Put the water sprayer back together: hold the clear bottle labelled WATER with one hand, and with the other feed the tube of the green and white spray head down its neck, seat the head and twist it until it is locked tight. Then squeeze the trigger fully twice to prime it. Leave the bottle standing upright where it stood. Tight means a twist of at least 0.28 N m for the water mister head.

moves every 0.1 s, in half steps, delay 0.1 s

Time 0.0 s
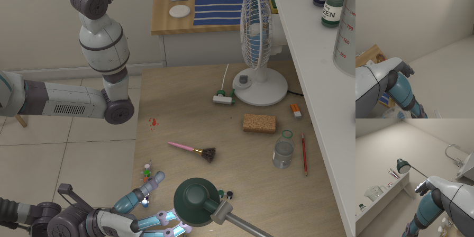C548 R486683355585486550544469416119t521486652i530630654m506630655e380791299 L482635527598483508508496400119t521513652i530370654m506370654e427759498

hold
Rt500503501i500497501m500496500 L501514498502502501500t500497501i500503501m500504500
R503500499500498500500t500507501i500493501m500493500 L500534494508506503500t500496501i500505501m500505500
R505498498500494500500t500510501i500490501m500490500 L502560490515512505500t500496501m500505500e440564514
R509498499497492501500t500511500i500490500m500489500 L505582485520516509500t500495501i500505500m500505500e410582525
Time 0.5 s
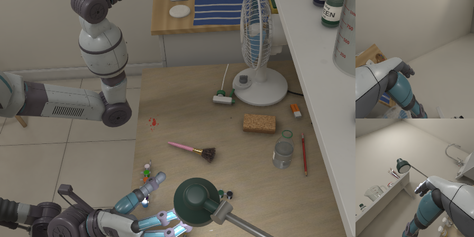C548 R487683355584486553547469417105t522495653i530620655m506621654e380790298 L482645525599486501501504400113t522509653i530376655m506375654e420766500

R514502503497490501500t500505500i500497500m500495500 L514592479526522511500t500495500i500504500m500505500e388586532
R518504504497488501500t500504500i500497500m500496500 L520592475532526512500t500490502i500505501m500503500e379576541
R521506507497486501500t500507501i500496500m500497500 L525590473536528513500t499500500i500501500e377560551
R524506509497486501500t500501500i500500499m500498500 L530582470537528515500t500499500i500501500m500501500e381538563
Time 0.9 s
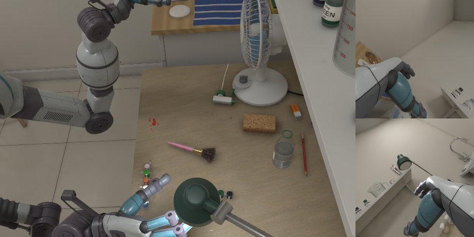C548 R490684356580488559554468422094t522501653i530616655m506616654e380786291 L486663519598496483484524404102t521502654i530381655m506379654e395783508

R526508510497486501500t500501500i500501500 L534576470537528515500t500490501i500506501m500505500e388514574
R528510512497486501500t500497500i500501500 L537572469540528514500t500502499i500499499m500501500
R531514515495486502500i500499500 L538570467541528515500t500499500i500501500m500501500
R534516519495484502500t500499500 L539566467541528515500t500506499i500496499m500498500
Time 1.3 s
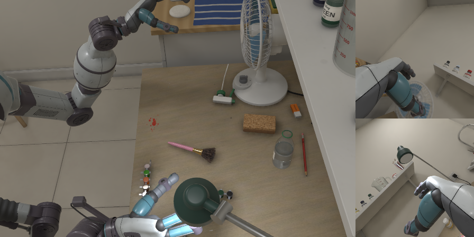C548 R496686359573491568562466429095t521501654i530616655m506615654e382782285 L494679511593515465462547420100t521501654i530382655m506381654e374783525

R534516519497484503500 L539562467541530515500
R536516519497484503500e515468469 L539558467543528516500
R537518522494484504500 L541556470543526516500
R539518521494484504500 L541554468543526516500e469382604
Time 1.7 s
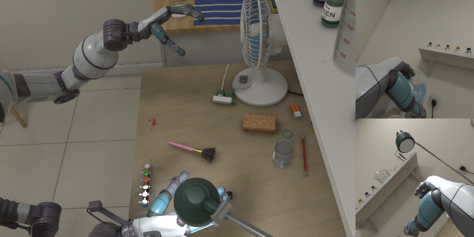C548 R504690364564495577571466438094t521501654i530615654m506615654e385775280 L502693503582537456443563448103t521504654i530380655m506380654e362767546

R542520524494484504500 L543554469545526516500e484366598
R544522526492484504500 L542552471546526514500
R546524527492484505500 L540548472546524514500
R546526527494484506500 L539546476544522514500e527392544
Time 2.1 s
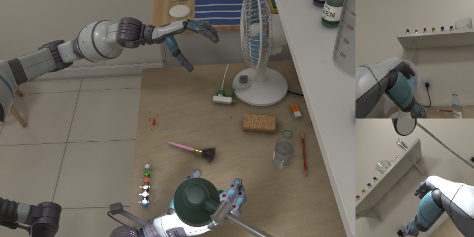C548 R513695370554500584579465449094t521501654i530615654m506615654e391767275 L510706496568560459429568483104t521504654i530380655m506380654e362740563

R547526530494484506500 L537542479544520514500e545432516
R550528533493484508500 L537542481544518514500e555460501
R553530536491484507500 L539540480544518514500
R556534539490482509500 L539538480546516514500
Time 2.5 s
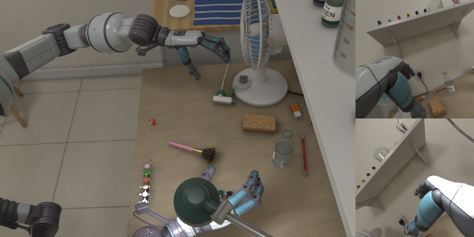C548 R524701378543507590586467461094t521501654i530615654m506615654e400757272 L517717492556578473422561515104t521504654i530380655m506380654e373729564

R564540547490482511500 L539536480548514515500
R572546549487482512500 L538538482550512516500
R572550554486482514500 L534536487547508517500
R572550554488484515500e572408518 L529528491541502517500
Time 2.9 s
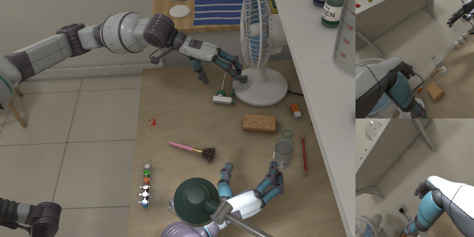C548 R538711389529517594593473476094t521501654i530615654m506615654e414739272 L525726490545589499418541541104t521504654i530380655m506380654e389728558

R568548552488486515500e570414530 L522522497532498516500
R563548550488488515500e566414535 L516520502526496516500
R550540544489490513500e557422536 L509516503521494514500
R536530534492494510500 L505510504513494511500
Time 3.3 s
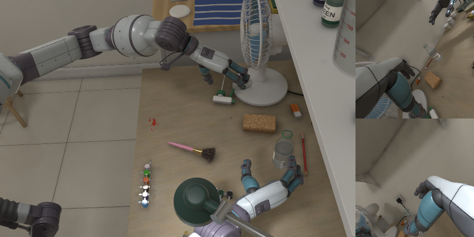C548 R552722400517526595598482487094t521501654i530615654m506615654e429720278 L528731490533592521413521545104t521504654i530380655m506380654e400726552

R527524527493496508500 L502506505508494507500
R526524522493496508500e531454526 L501506504506494506500
R534528529494496511500e529506544 L499512508507492511500
R544544543493494514500 L499518515505488515500
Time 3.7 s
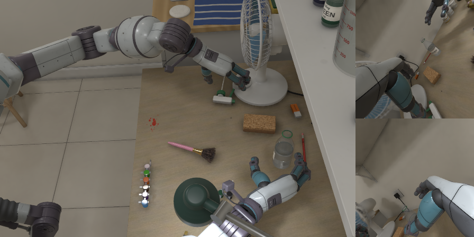C548 R557727405513530595599488491094t521501654i530615654m506615654e435714286 L528733492526593526410514542104t521504654i530380655m506380654e404725550

R544552548495494515500 L498522516503486516500
R536552547495496515500 L496528518500486517500
R524540539494498511500 L494528517500488513500
R514528531495500507500 L495528513497490508500
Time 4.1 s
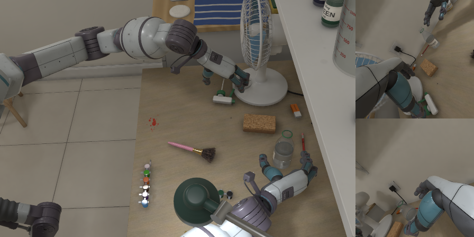C548 R564738415505534594600498496094t521501654i530615654m506615654e441722300 L527738496513595529406503533104t521504654i530380655m506380654e406725548

R507516517 L499520508498494506500
R502506507 L501508503
R500502500500500500500
R500500500
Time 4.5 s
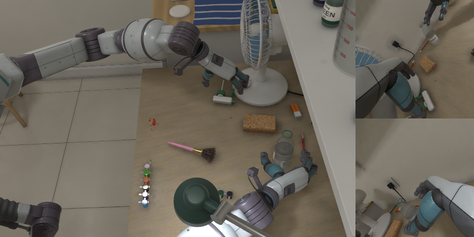C548 R565740417504535594600500495094t521501654i530615654m506615654e443723303 L527741497509595528405501530104t521504654i530380655m506380654e406726548

hold
L500502500
Re504480495
Re507460492
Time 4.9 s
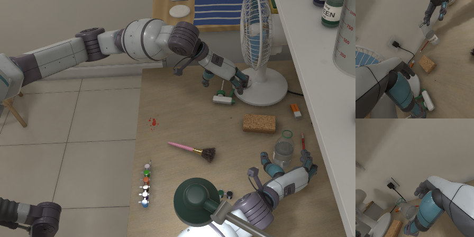C548 R565740417504535594600500495094t521501654i530615654m506615654e443721303 L527741497510595528405501530104t521504654i530380655m506380654e406726548

Re509454493
Re508456495
Re508460496
Re508464501
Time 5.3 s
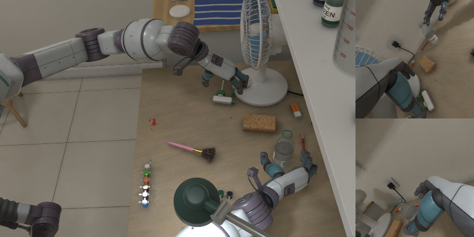C548 R565740417505535594600500495094t521501654i530615654m506615654e445712301 L527741497510595528405501530104t521504654i530380655m506380654e406726548

Re508468503
R500498500e506470502
Re504472501
hold
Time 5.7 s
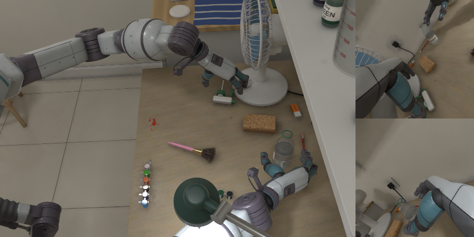C548 R565740417505535594600500495094t521501654i530615654m506615654e446706302 L526741497510595528405501530104t521504654i530380655m506380654e406726548

Re504482501
hold
hold
hold
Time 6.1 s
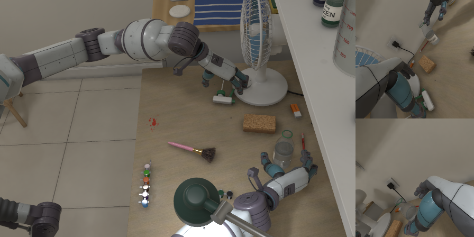C548 R565740417505535594600500495094t521501654i530615654m506615654e446704302 L527741497510595528405501530104t521504654i530380655m506380654e406726548

hold
hold
R505516517498506499500t500502500i500496500m500497500 L500518506t500498500i500504500m500504500
R510534536498512499500t500504500i500494500m500495500 L498536510t500497500
R513542553497512501500m500495500 L499550515498498499500
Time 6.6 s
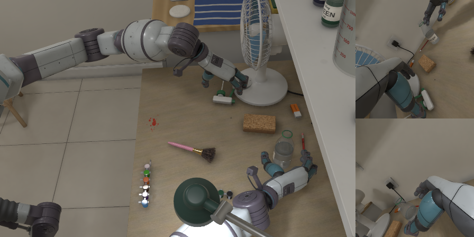C548 R567744421509536593600500491089t522503654i530612654m506613654e448702305 L526745498510595528405501530099t521502654i530383655m506383654e405728549

R512540560499512502500t500503500i500494500m500495500 L500552517t500495500i500504500m500502500
R511534564500508500500t500503500i500494500m500495500 L500552517t500501499i500501500m500501500e480510510
R509528563t500503500i500494500m500495500 L501550515t500499500i500501500
R508524554498502499500t500504500i500495500m500495500 L502544511t500501500i500498500m500499500
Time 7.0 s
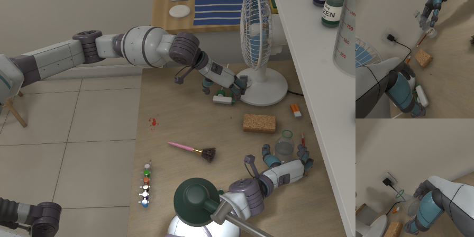C548 R569751434513536592599500486079t522506654i530605654m506606654e452703318 L526756501509596528404501529095t522500653i530385655m506384654e401730550

R507520545t500504500i500495500m500495500 L503536510
R504512531t500504500i500495500m500495500 L501526509
R501508520t500504500i500495500m500495500 L502516505
R501502509t500504500i500495500m500495500 L501508503
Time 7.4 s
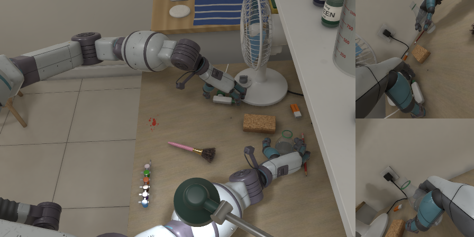C548 R571754441514536592599500485068t522511654i530598654m506600655e454704325 L527762503510596528404501529096t522500654i530384655m506384654e399732550

Rt500504500i500495500m500495500
Rt500504500i500495500m500495500
Rt500504500i500495500m500495500
Rt500505500i500495500m500495500
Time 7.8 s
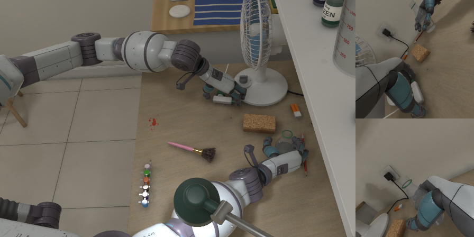C548 R570754442514536592599500485057t522516653i530592654m506594655e454704326 L527763503510596528404501529096t522500654i530384655m506384654e399733550

Rt500505500i500495500m500495500
Rt500505500i500495500m500495500
R501500498t500505500i500495500m500495500
Rt500505500i500495500m500495500
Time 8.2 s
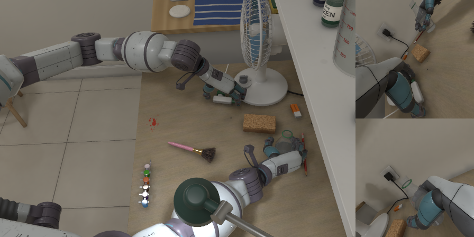C548 R571754442514536592599500485045t522521654i530586654m506588655e454704326 L527763503510596528404501529096t522500654i530384655m506384654e399733550

Rt500506500i500495500m500495500
Rt500506500i500495500m500495500
Rt500506500i500495500m500495500
Rt500506500i500495500m500495500
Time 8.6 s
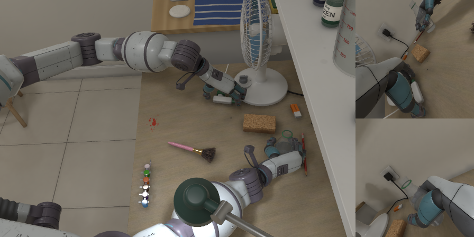C548 R571755442514536592599500485032t522528654i530580655m506581655e454704326 L527763503510596528404501529096t522500654i530384655m506384654e399733550

Rt500506500i500495500m500495500 L500502500
Rt500506500i500495500m500495500 L500506500
Rt499501500i500501500m500495500 L500512500
Ri500501500m500495500 L500512500
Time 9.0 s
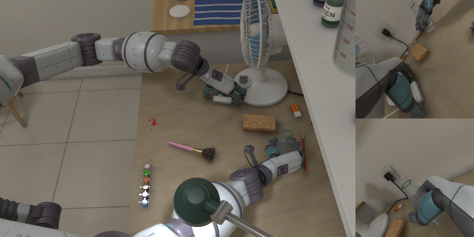C548 R571754442514536592599500485023t521532654i530577655m506574655e454704326 L527765503509596528404501529096t522500654i530384655m506384654e399733550

Rm500495500 L500510500
Rm500495500 L500510500
R500500500m500495500 L500500500
Rm500495500
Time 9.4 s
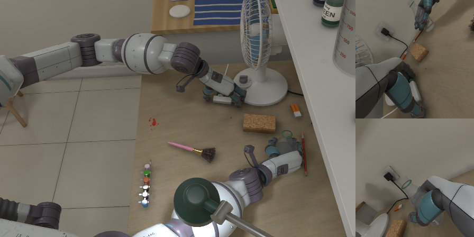C548 R570754442514536592599500485021t521532654i530578655m506569655e454704326 L527765503510596528404502529096t522500654i529384655m506384654e399734550

Rt501506499i500498499m500500499
Rt501507499i500496499
Ri500497499m500501499
Rm500499500
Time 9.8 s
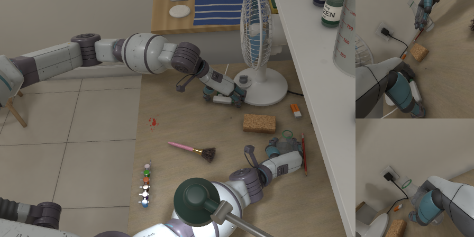C548 R571754442514536592599500485018t521534653i530576654m506569654e454704326 L527765503510596528404501529096t522500654i530384655m506384654e399734550

Rt500509498i500495499m500498499 Li500501500m500501500
Rt501520494i500488496m500494497 L501498503t500496500i500505500m500505500
Rt503531489i500481493m500490495 L502496505
L502496505501502498500i500505500m500505500
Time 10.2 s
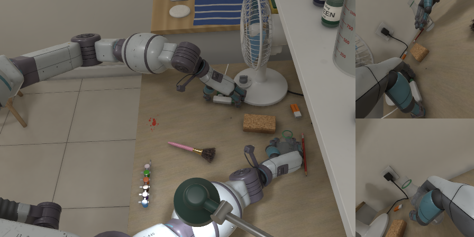C548 R571754442514536592599500485008t521540651i530570652m506566653e454704326 L527765504510596528404501529089t522497654i529388655m506387654e399733550

Rt503525492i499487496 Lt500497500i500505500m500505500
Rm501492497 L500500500500500500500t500497500i500505500m500505500
Rt503522493 Lt500497500i500505500m500505500
Lt500497500i500505500m500505500
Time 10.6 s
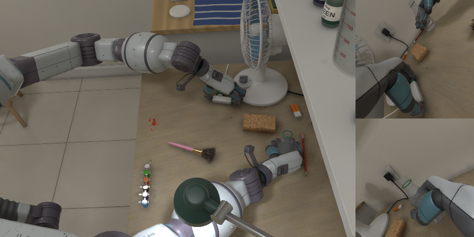C548 R571754442514536592599500485005t521542651i529569652m506565652e454704326 L527765504510596528405502530081t522494654i529393655m506393654e399733550

Lt500496500i500505500m500505500
Lt500501500i500499500m500501500
Lt500490500i500506500m500502500
Lt501477499i500514499m500506499
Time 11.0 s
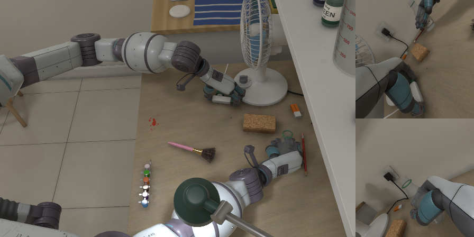C548 R571754442514536592599500485005t521542651i529570652m506565653e454704326 L527765504510596528405502530078t522494653i530395655m506395655e399733550

Lt501466497i500521498m500510498
L500496500m500511498
R497494501 L499478496t501468495i499518498m501519497
R496488501 L498456489
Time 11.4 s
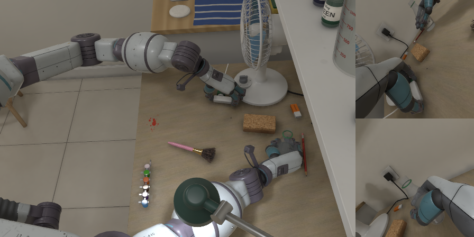C548 R570754442514536592599500485005t521542651i529570652m506565653e454704326 L527763504510596528405502530069t522488654i531401654m505396654e399733550

R485484501500498500500 L490434475490496505500
R473488503500496500500 L483420464480492510500t502468495i498522496
R468490506500494500500e497472484 L483420460467488514500
R466494507500494500500e497474484 L481430457459482519500
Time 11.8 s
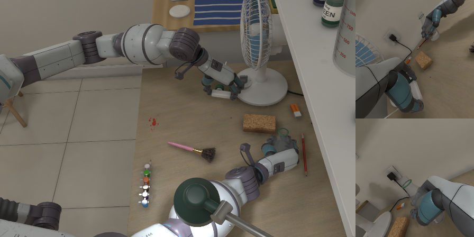C548 R565752443511536593599500488005t521542651i529570652m506565653e454699323 L524747496503599514403500525066t521487653i531401655m504400654e403730549

R464496506498494499500t504523493m500492496e496478482 L483436460456478520500
R462496505497494501500e498484482 L483440458457474519500
R462496505499494502500e496488482 L483442458457472519500
R462498505500494500500e497490484 L485444460460468517500
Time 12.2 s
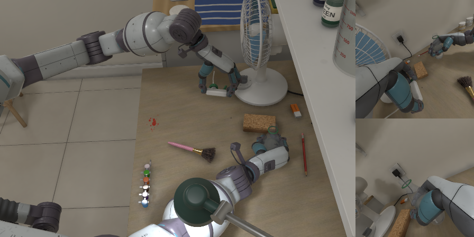C548 R557751444508536593600501492005t521542651i529570652m506565652e453696319 L520734485490598481401491507066t521487653i531401655m504400654e408729546

R464496506500494500500 L488446462464466517500
R463498508500494500500 L489448460467464514500e513496492
R463500508500494500500 L491448461471462511500
R461500507500492500500 L490448462473460509500
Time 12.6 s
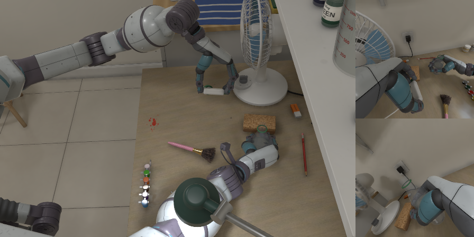C548 R549751446504536593600500495005t521542651i529570652m506565652e452693316 L517722476489588454403479484066t521487653i531401655m504400654e411729544

R462498505 L493448461476458508500
R462500505497494501500 L495450460481456506500
R461500507497492501500 L497450463485454501500
R463502508500494500500 L498452463487452495500
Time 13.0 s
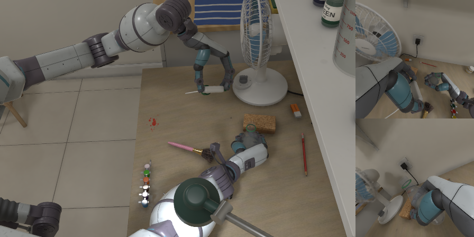C548 R540751447500537593600500500005t521542651i529570652m506565652e451691313 L517710467504579439415471457066t521487653i531401655m504400654e414728541

R464504506500494500500 L501452462489452490500
R464504506500494500500 L503454463492452487500
R469506504500494500500 L504454465495452483500
R475510504 L505456463497454478500
